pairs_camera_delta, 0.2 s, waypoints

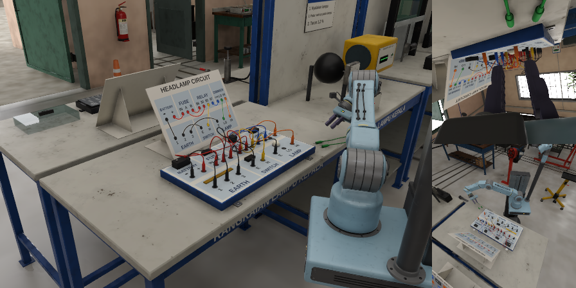R 492 -89 1612, -74 67 -7, 43 40 -81, 23. Base. Camera 666, 0 -90 -43

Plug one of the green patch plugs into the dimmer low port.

position x=-7 y=+24 z=+7 rotation rx=+0.0 ry=+0.1 rz=-0.1 | base forward=+0 left=+0 turn_left=+0.0
